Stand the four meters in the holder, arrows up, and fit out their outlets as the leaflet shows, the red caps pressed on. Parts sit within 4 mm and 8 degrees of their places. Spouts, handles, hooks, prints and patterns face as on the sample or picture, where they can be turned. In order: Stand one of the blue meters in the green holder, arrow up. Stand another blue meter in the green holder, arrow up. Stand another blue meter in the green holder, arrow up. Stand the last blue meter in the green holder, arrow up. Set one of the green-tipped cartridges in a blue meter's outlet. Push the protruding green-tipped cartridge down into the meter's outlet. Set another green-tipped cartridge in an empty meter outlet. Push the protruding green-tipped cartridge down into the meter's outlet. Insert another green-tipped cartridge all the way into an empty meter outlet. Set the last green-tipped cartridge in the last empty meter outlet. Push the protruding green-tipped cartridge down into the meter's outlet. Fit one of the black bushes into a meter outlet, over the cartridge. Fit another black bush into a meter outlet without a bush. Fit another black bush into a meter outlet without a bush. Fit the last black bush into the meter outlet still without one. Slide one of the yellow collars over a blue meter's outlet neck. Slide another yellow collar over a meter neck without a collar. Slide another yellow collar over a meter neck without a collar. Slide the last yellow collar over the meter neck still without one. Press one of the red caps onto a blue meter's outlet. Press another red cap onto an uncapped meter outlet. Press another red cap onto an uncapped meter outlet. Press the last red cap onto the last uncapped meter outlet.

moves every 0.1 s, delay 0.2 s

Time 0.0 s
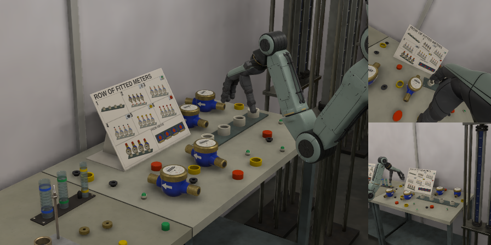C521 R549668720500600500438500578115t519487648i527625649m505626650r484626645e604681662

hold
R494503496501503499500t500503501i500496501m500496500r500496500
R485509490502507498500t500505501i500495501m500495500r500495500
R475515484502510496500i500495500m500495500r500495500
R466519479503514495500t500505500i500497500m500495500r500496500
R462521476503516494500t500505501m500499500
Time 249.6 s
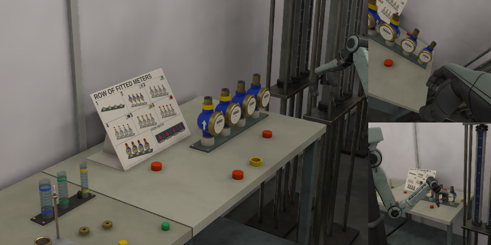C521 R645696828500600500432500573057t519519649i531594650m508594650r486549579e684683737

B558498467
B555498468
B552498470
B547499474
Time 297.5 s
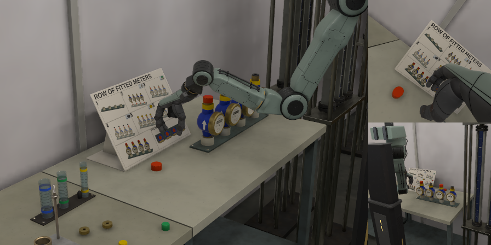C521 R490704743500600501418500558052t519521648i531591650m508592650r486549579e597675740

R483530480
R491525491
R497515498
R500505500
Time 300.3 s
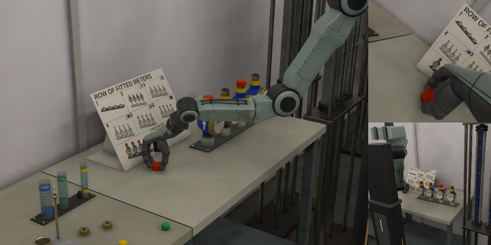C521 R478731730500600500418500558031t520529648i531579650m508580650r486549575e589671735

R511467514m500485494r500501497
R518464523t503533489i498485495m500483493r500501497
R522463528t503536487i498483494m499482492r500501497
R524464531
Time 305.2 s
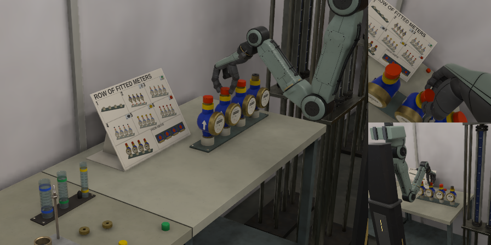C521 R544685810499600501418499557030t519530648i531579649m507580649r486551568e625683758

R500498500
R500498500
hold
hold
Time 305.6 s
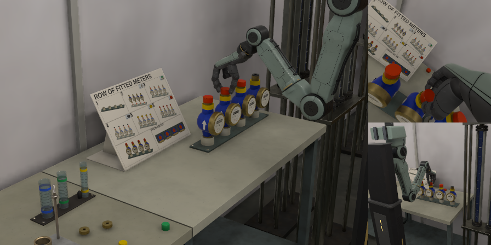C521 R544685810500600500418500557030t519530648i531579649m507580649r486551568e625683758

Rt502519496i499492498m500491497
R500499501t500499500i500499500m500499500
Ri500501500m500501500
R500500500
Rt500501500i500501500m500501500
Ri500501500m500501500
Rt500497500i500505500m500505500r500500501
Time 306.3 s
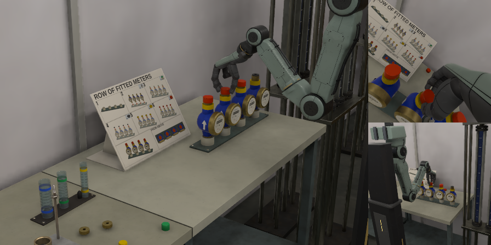C521 R544685810500600500418500557035t519527648i531581650m507582650r486551568e625683758

Rt501494500i499509500m500507500r500498505
Ri500507500m501505500r500499506
Rt501498500m501503500r500499506
Rt500501500r500499506
Rr500499505
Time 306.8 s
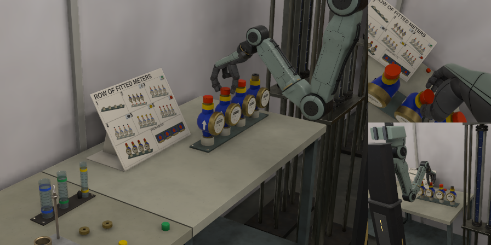C521 R544685810500600500418500557047t519522648i531589650m507588650r486550572e625683758

R500498500r500499504
R500487500
R498476502t500498500i500502500m500502500
R485474510500499501500
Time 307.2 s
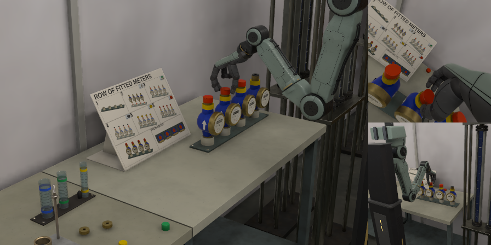C521 R544685810500600500418500557048t519523648i531589650m508589650r486549579e625683758

R471480519501497501500
R464495525502495502500m500501500
R462511527502495503500
R463520527502495504500
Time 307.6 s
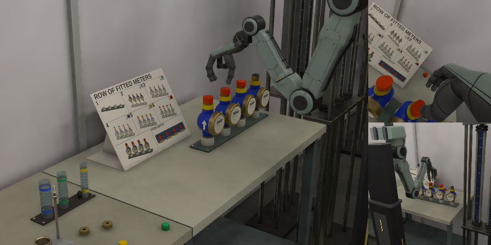C521 R538674814499600501417498555051t519521648i531591650m508591650r487548579e614680766

R465524526502494504500
R466528526502494504500
R467530526502494504500
R467530525502494504500
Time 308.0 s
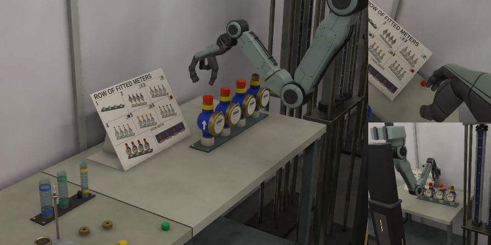C521 R521682827495600503412494548051t519521648i531591650m508592650r487548579e608676772

R467530525502495505500
R468530525502495505500
R468530525502494504500
R470529523502495504500
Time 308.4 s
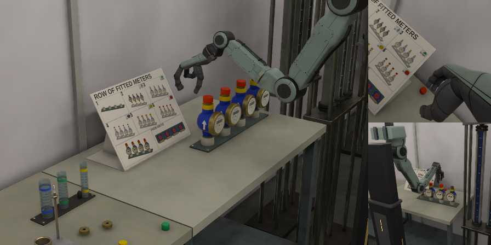C521 R506695838490599504409489540052t519521648i531591650m508592650r487548579e603673778

R472527521502495504500
R475524519502496504500
R479522516502497504500
R482522514501497503500
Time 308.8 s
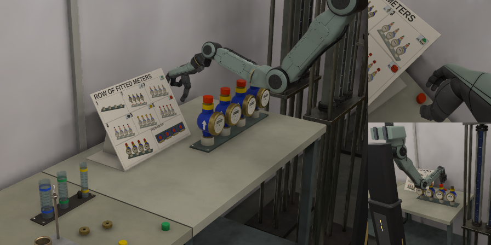C521 R492707849485599504406485531052t519521648i531591650m508592650r487549579e595666786

R485522512501497502500
R490523508501498502500
R495520504
R498510502
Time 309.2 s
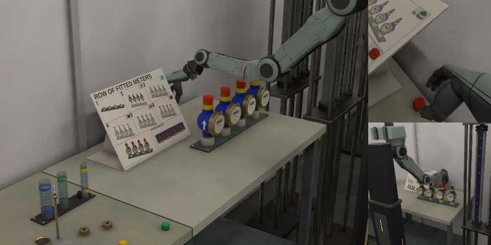C521 R483716855482598505405481526052t519521648i531591650m508592650r487548579e588657793

hold
hold
hold
hold
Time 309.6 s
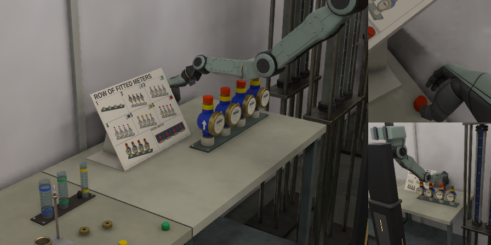C521 R481722856480598505405480526052t519521648i531591650m508592650r487548579e586654795

hold
hold
R501509499
R502519499t500502500i500499500m500498500
R502521500t500505500i500495500m500495500
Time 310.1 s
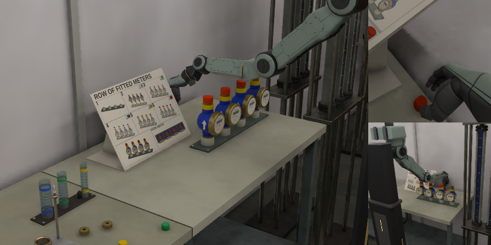C521 R481722856480598505406480526052t519521648i531591650m508592650r487548579e586654795

R501516501m500495500
R501509500t500504500i500495500m500495500
Rt500503500i500496500m500495500
Rt500503500i500496500m500495500
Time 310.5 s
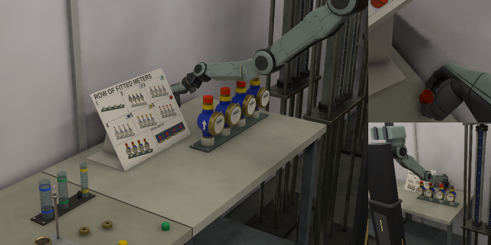C521 R482730856480598505406480526042t520525648i531587650m508587650r487548579e584652797

R499502500t500503500i500496500m500495500
Rt500499500i500496500m500498500
Ri499500500
Rt501514498i499495499m500494498r500500499
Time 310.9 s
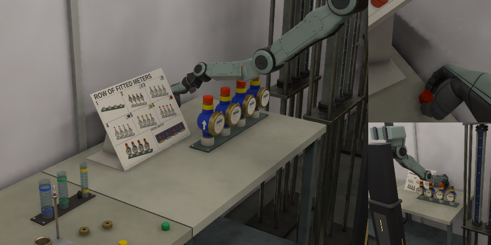C521 R482730856481598505406480526036t520527648i531582650m508582650r487548579e584651797

Rt502528493i498488497m500487495r500500496
Rt504537488i498483495m499483493
Rt503535488i498482495m499483493r500500496
Rt503535488i498481494m500481493r500500497
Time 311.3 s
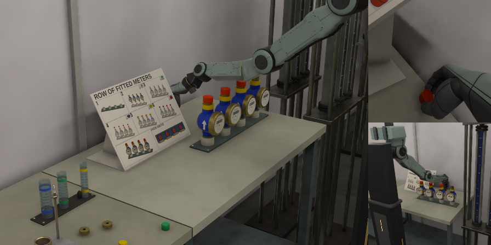C521 R482730856481598505405480526032t520530648i531581650m508581650r487549577e584651797

Rr500500497
R500499499i497481494m500482493r500501497
R502490499
R506479500t503533489i497483496m499484494r500501497
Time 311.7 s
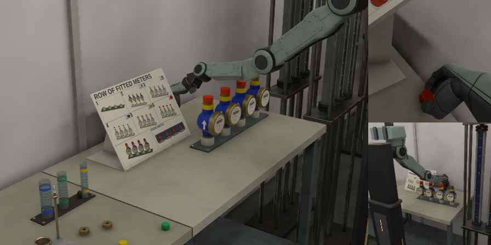C521 R482730856480598505406480526031t520530648i532580649m508580650r487549573e584651797

R515475501500501501500t502527491i497487496m500487495r500501497
R523478501500503500500t503531490i497485496m500485495r500501497
R528481501500503500500t503536487i497482494m500483493r500501498
R532481501500503500500r500501499
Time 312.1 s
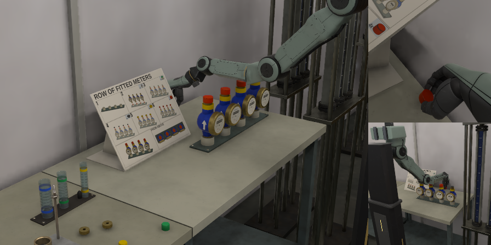C521 R487721857480598506406479527031t520530648i531580650m508579649r486550569e590658793

R537480502500504499500
R541478502499505499500
R545476502499505499500
R547475502500505500500
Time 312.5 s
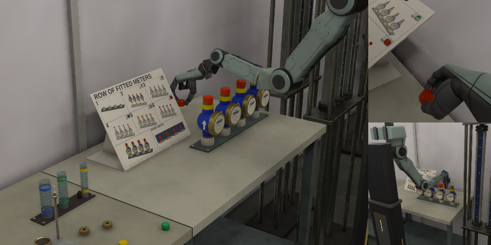C521 R502712857480598507408479533031t520530648i532580650m508579650r486551568e601668787

R547475503500505499500
R547475503499505499500
R547474503499505499500
R547475502499505499500
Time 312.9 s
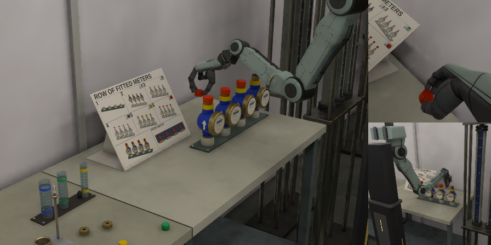C521 R523701858481598509411479540031t520530648i532580650m508579650r486551568e613675781

R547475502499506499500
R547475503499506499500
R547475503499505499500
R547475503499504498500
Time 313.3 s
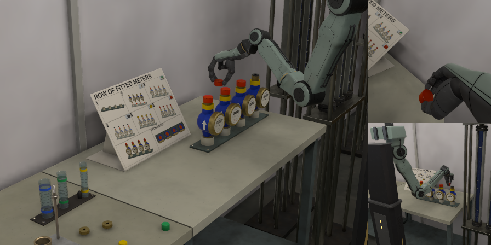C521 R544689859482598510415479548031t520530648i532580650m508579650r486551568e621678778

R547476503499504498500
R548478503499504499500
R548480503499503499500
R541489503499502499500
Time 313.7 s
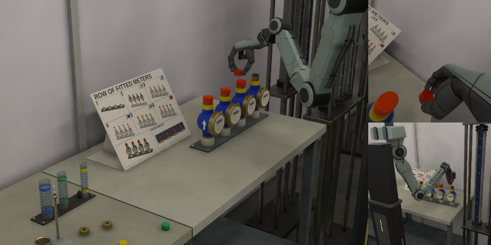C521 R565678861483598511418480554031t520530648i532580650m508579650r486551568e627679778

R527504503499501499500
R514511502
R505507501
R500501500500501499500
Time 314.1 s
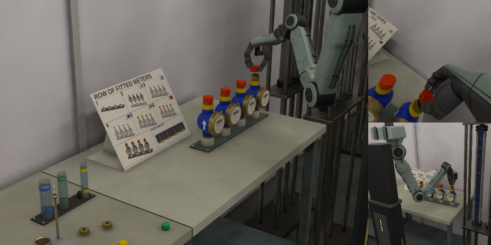C521 R580676861484598510419481556031t520530648i532580650m508579650r486551568e633680778

hold
R500500500
hold
hold
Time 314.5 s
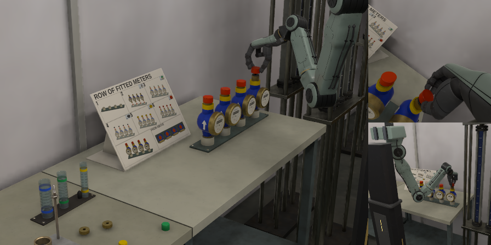C521 R581677862485598510420482557031t520530648i532580650m508579650r486551568e633680778

hold
R500504499
R500507499
R500507500
R500506500t504537487
R500506500
